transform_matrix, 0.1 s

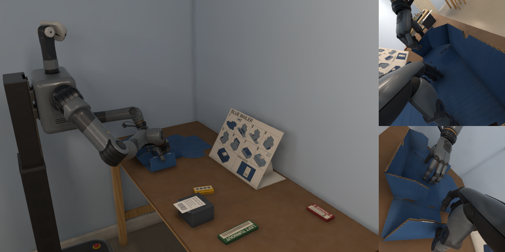R 528 -98 861, 24 -1 -97, 44 89 10, 24, tips 17 17 107, 26 70 109, 6 44 75, -13 40 67. L 511 122 816, 13 -1 -99, -11 99 -3, 96, tips 17 13 121, 29 -102 124, 6 -107 124, -18 -107 121. Base. Camera -111 -1750 1759, 40 83 -38, 90 -44 -2
right matrix: -0.865 0.442 0.238 0.528 0.453 0.891 -0.008 -0.098 -0.215 0.101 -0.971 0.861; gripper: 0.024; thumb: 0.017 0.017 0.107; index: 0.026 0.070 0.109; middle: 0.006 0.044 0.075; ring: -0.013 0.040 0.067
left matrix: -0.985 -0.111 0.129 0.511 -0.114 0.993 -0.012 0.122 -0.127 -0.027 -0.992 0.816; gripper: 0.096; thumb: 0.017 0.013 0.121; index: 0.029 -0.102 0.124; middle: 0.006 -0.107 0.124; ring: -0.018 -0.107 0.121
base: 0.000 0.000 0.000

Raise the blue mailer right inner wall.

right matrix: -0.906 0.373 0.201 0.530 0.379 0.925 -0.010 -0.102 -0.190 0.067 -0.980 0.859; gripper: 0.022; index: 0.025 0.065 0.109; ring: -0.013 0.040 0.066
left matrix: -0.986 -0.114 0.120 0.510 -0.113 0.993 0.016 0.125 -0.121 0.002 -0.993 0.798; gripper: 0.086; thumb: 0.019 0.007 0.122; index: 0.028 -0.090 0.127; middle: 0.006 -0.108 0.124
